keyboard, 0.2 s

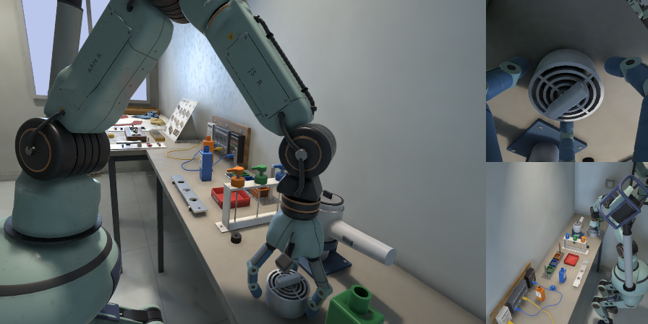R 103 325 350, 0 100 0, -62 0 78, 89, tips 0 -52 147, 45 26 146, -45 26 146. Base. Camera 351, 2 28 96, 100 -8 0

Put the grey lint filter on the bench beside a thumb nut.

> r14 x1
